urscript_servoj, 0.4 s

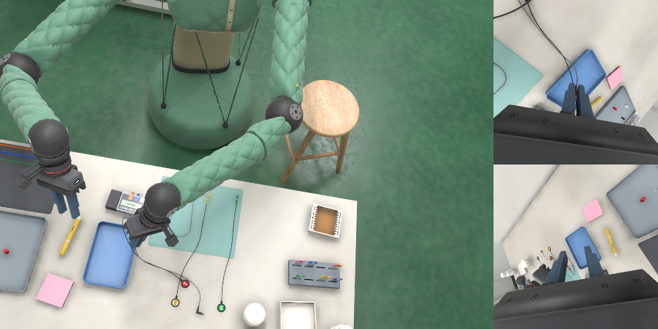R joints 65 46 -33 92 -122 95 -119, 931 -426 264, 54 9 -84, -45 -81 -38, 33. L joints 77 -3 -62 58 -118 78 -102, 978 -271 111, 28 -36 -89, 35 -83 44, 5. Torso joints 543. Camera 1340 -192 1465, -40 17 -90, 8 99 15
servoj([1.1427, 0.8024, -0.5842, 1.6050, -2.1206, 1.6579, -2.0832]) # right
rq_move(179) # right
servoj([1.3406, -0.0503, -1.0873, 1.0210, -2.0628, 1.3686, -1.7731]) # left
rq_move(243) # left
set_torso([0.543])

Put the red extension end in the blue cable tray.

servoj([1.1662, 0.8136, -0.6028, 1.5852, -2.1424, 1.7156, -2.0243]) # right
servoj([1.3826, -0.0898, -1.1877, 0.9720, -2.1050, 1.3597, -1.9886]) # left
rq_move(255) # left
